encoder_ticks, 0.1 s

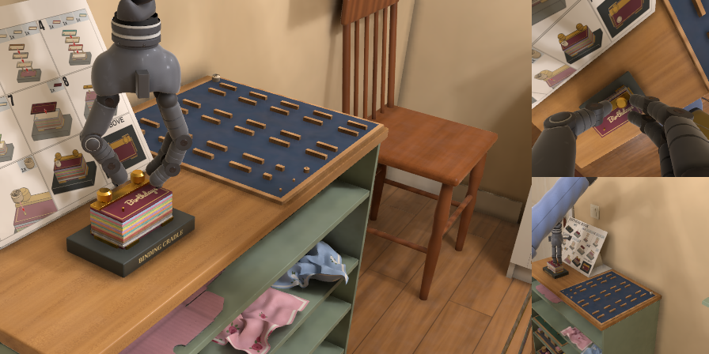R joints 124 3 -124 104 -51 26 -30, 691 122 895, 0 0 -100, -78 -63 0, 26, tips 0 -25 176, 15 24 178, -15 23 178. Torso joints 561. Camera 264 880 1346, 27 -84 -46, -94 -34 7
3464,2086,633,3228,1465,2346,1706,26,0,-25,176,15,24,178,-15,23,178,561

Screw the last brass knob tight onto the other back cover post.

3489,2071,598,3235,1514,2359,1425,26,0,-26,176,15,24,178,-15,23,178,562
